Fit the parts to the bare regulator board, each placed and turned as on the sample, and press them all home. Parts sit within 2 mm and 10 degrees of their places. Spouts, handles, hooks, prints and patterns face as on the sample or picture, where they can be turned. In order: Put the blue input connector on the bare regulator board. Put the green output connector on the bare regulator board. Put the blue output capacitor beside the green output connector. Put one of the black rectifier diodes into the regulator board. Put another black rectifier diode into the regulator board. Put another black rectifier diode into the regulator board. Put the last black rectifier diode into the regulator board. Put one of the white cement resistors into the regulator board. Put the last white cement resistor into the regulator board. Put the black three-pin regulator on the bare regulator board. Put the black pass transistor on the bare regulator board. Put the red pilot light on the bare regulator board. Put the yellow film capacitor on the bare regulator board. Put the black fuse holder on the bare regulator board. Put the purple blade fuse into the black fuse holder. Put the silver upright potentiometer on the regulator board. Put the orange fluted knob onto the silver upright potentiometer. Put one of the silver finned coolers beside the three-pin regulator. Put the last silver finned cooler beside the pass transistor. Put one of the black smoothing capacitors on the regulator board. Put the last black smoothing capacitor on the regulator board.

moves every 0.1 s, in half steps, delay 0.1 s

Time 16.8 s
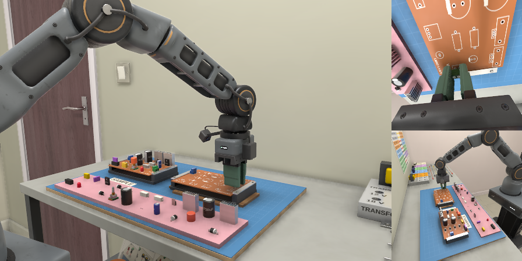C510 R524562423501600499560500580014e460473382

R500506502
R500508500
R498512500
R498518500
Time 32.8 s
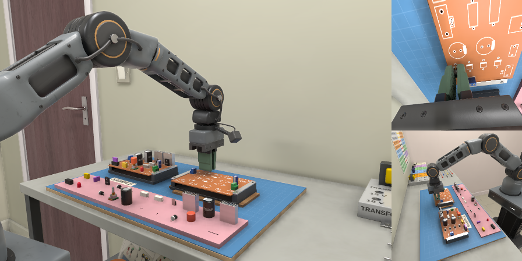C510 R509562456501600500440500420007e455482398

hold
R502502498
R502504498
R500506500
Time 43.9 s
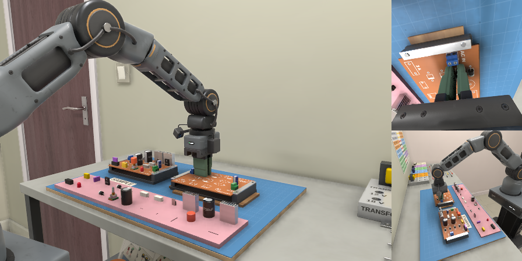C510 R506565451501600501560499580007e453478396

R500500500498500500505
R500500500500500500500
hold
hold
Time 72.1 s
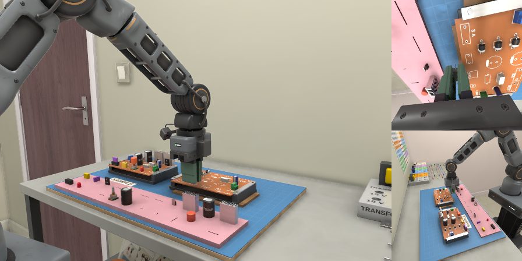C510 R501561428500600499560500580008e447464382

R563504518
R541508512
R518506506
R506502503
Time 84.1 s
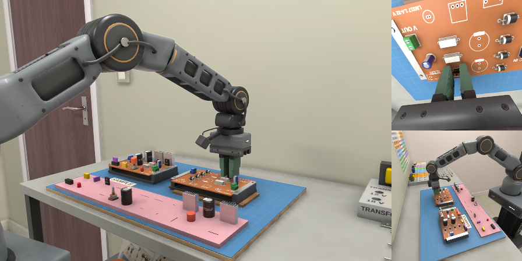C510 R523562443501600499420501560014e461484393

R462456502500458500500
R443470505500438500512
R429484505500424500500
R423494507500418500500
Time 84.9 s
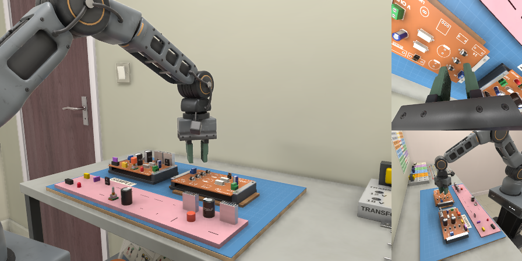C510 R500553446501600500403501476026e447468389

R421500506500414500500
R421500506500414502500
R421500506500414502500
R421500506500414500500
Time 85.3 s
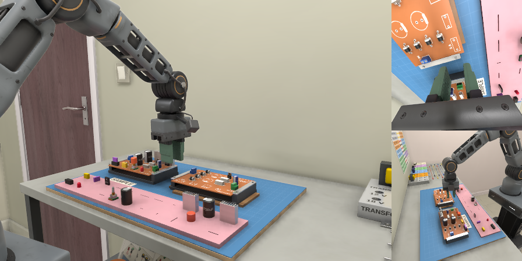C510 R483553447501600500435501424026e438463388

R421500506500414500500
R423500505500414502500
R423502507500414502500
R421504506500414500500
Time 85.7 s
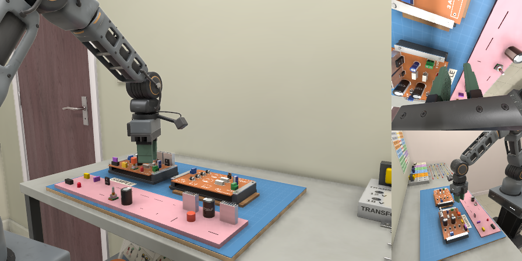C510 R467554449501600500492500400026e431459386

R421516506500416500500
R423528507500416500500
R431540505498422500500
R439544504498432502500
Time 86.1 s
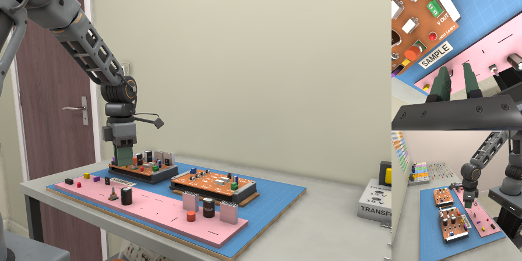C510 R450557450501600500552500414026e425457386

R458536502500454502500
R474522501502472500500
R488510499500488500500
hold
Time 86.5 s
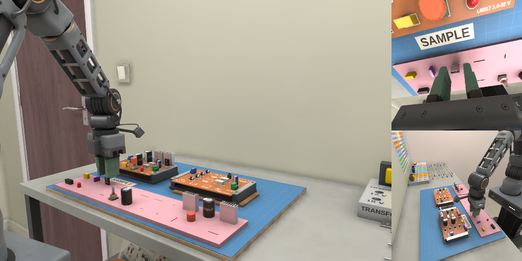C510 R441564451501600500579499439026e422459389

hold
hold
hold
hold
R502510502
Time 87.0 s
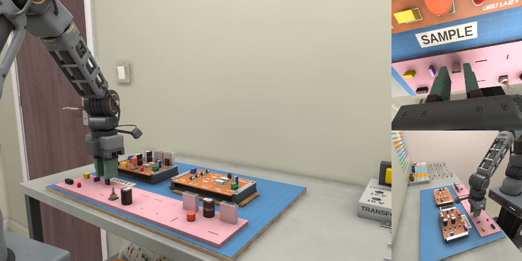C510 R440564451501600500580499440026e422459389

R500518502500500500496
R500522500
R500518500
R500514500502502500500
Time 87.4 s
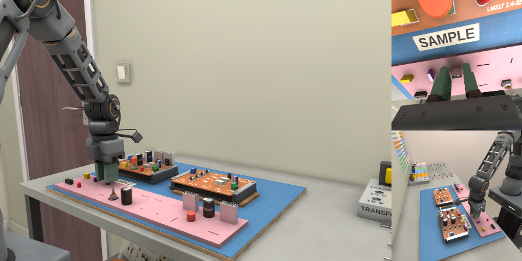C510 R440568451501600500580499440022e422460391

R500508500
R500504500500500500500
hold
hold
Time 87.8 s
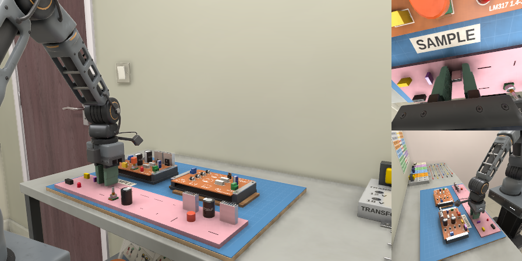C510 R440570451501600500580499439022e423461392

R500498500500500500478
hold
hold
hold
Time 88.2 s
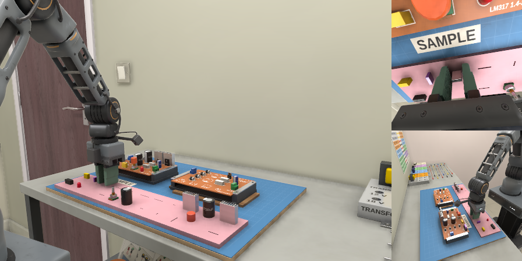C510 R440569451501600500580499439022e423461392

hold
hold
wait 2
R500490498
R500478498
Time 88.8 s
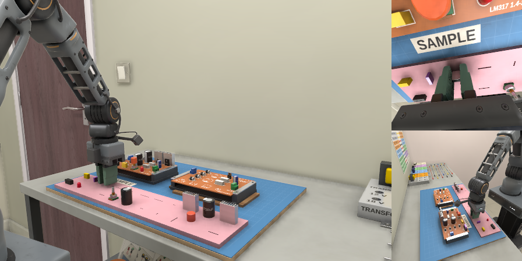C510 R440569451501600500580499439015e423461392

R502458500
R508442501
R526438497
R551448491
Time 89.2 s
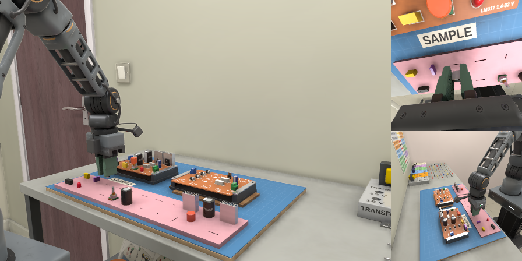C510 R441561451501600500580499439015e422458388

R584466488
R608484486
R622496484
R626500482
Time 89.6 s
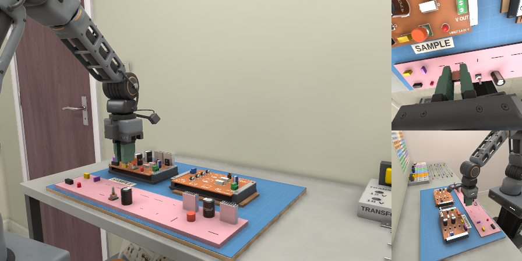C510 R457553449500600500580500439015e427457384

R628500480
R628500482
R628502482
R628502482
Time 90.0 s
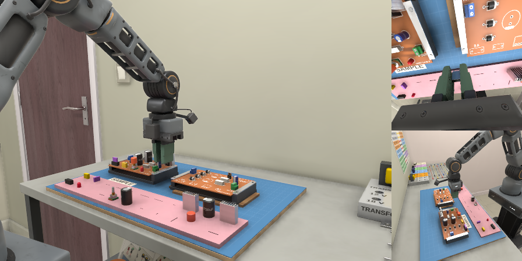C510 R483553444500600500580500439015e438462386

R628502482
R626502482
R624510482
R616518483
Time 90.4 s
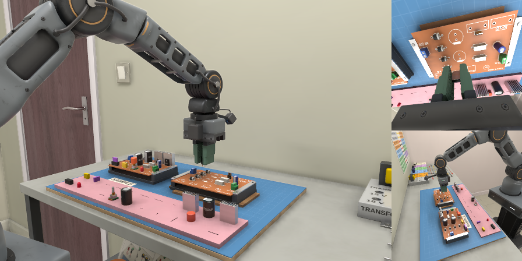C510 R510553440500600500579500439015e452470388

R594530487
R565538492
R534534497
R514524501
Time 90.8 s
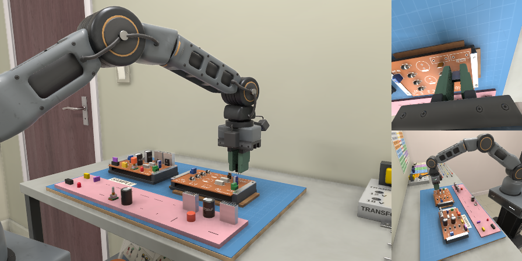C510 R529559437500600499579499439015e464483390

hold
R498502502
hold
hold
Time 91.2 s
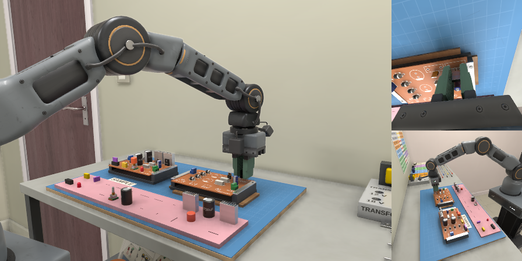C510 R531562437501600499579499439015e465485390

R500502500
R500504500
R500506500
R500508500
R500512500
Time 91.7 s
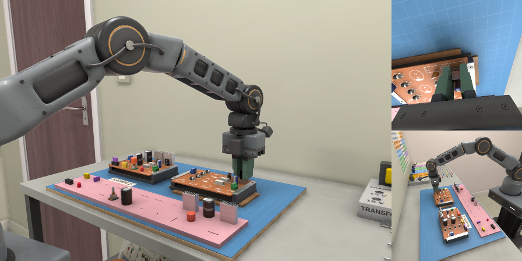C510 R531562437501600499579499439015e465486390

R500518500
R500524500
R498526500
R498522500
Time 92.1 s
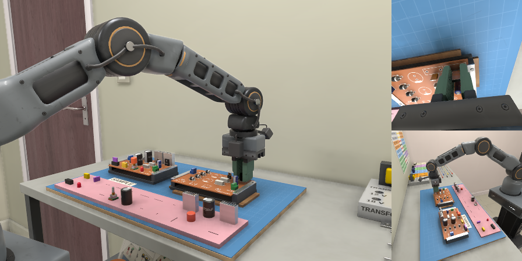C510 R531564437501600500579499439015e465486391

hold
hold
R500512500
R500504500498498502510
R500502500500498502505
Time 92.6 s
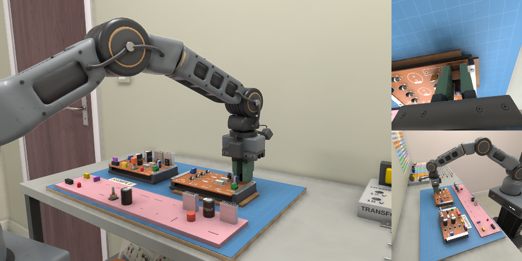C510 R531564437501600500579499439015e465486390

R500502500500500500500
R500500498
hold
hold
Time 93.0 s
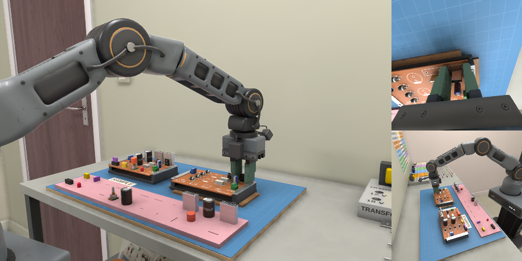C510 R531564437501600499580499440021e465486390

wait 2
R500490500
R500480500
R500470502
R494468501
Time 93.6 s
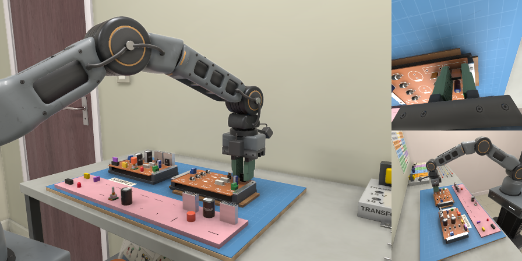C510 R531562437501600499580499440020e465485390

R474478503
R447492503
R413498508
R385498509500500500504
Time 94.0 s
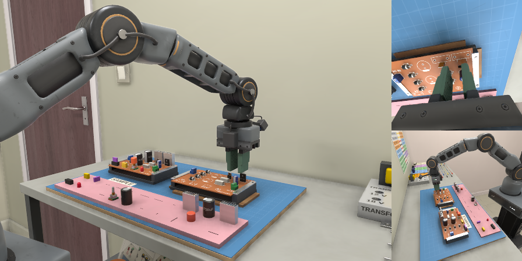C510 R526558437501600500580499440020e461480389

R368498511
R362500511
R360500511
R360500511
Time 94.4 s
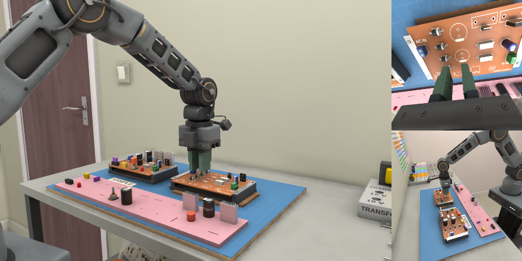C510 R500558440501600500580499440023e447467387

R360500513
R362500513
R360500513
R360502511
